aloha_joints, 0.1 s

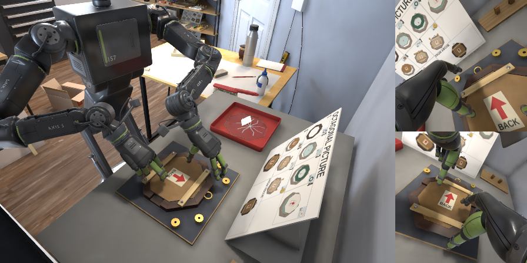R joints 40 56 -52 122 43 -65 57, 454 -177 73, -2 22 -97, 99 10 0, 96, tips 16 -12 123, 23 102 125, 6 104 125, -10 40 66, -22 39 59. L joints 75 1 -86 71 37 -81 82, 579 -62 76, 1 0 -100, -99 -16 -1, 96, tips 16 12 123, 24 -102 126, 6 -107 125, -10 -40 66, -22 -39 59. Torso joints 461. Base. Camera 879 -453 632, -50 59 -64, 74 67 4
[1.302, 0.020, -1.503, 1.231, 0.649, -1.415, 1.432, 1.00, 0.016, 0.012, 0.123, 0.024, -0.102, 0.126, 0.006, -0.107, 0.125, -0.010, -0.040, 0.066, -0.022, -0.039, 0.059, 0.693, 0.975, -0.906, 2.127, 0.744, -1.139, 0.994, 1.00, 0.016, -0.012, 0.123, 0.023, 0.102, 0.125, 0.006, 0.104, 0.125, -0.010, 0.040, 0.066, -0.022, 0.039, 0.059, 0.461, 0.000, 0.000, 0.000]

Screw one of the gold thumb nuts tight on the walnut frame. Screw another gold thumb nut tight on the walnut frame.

[1.302, 0.020, -1.503, 1.231, 0.649, -1.415, 1.432, 1.00, 0.015, 0.012, 0.123, 0.024, -0.106, 0.124, 0.006, -0.107, 0.125, -0.010, -0.040, 0.066, -0.022, -0.039, 0.059, 0.693, 0.975, -0.906, 2.127, 0.744, -1.139, 0.994, 1.00, 0.015, -0.012, 0.123, 0.024, 0.105, 0.124, 0.006, 0.106, 0.125, -0.010, 0.040, 0.066, -0.022, 0.039, 0.059, 0.461, 0.000, 0.000, 0.000]
